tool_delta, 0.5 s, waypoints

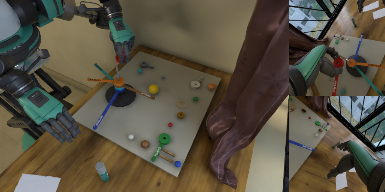R -248 470 317, 0 100 0, 86 0 -50, 96, tips 15 -12 123, 21 106 124, 4 106 125, -13 107 122, -28 104 102. L -92 432 602, 0 100 1, -47 -1 88, 36, tips 15 -20 124, 23 -70 125, 6 -71 125, -10 -42 56, -22 -42 51. Base. Camera 641, 0 74 68, 100 0 0

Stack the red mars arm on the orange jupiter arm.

R500500500500500500500 L524490513501500500485t502478495i499510498m500510497r500500500l501501501 B500500500
